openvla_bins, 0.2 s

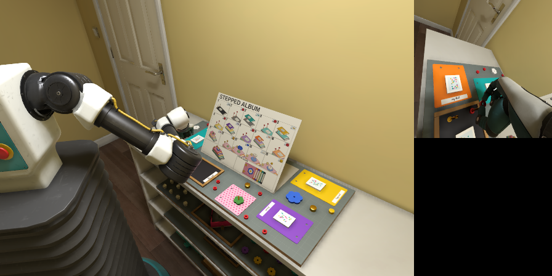R -111 24 1180, 8 82 56, -1 -56 83, 4, tips 18 33 106, 19 59 107, 6 45 65, -10 42 58, -22 41 52. Base. Camera 1558, -8 -83 -56

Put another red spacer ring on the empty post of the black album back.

124 131 124 128 128 128 1 128 128 128 128 128 128 128 128 128 128 128 128 128 128 128 128 128 128
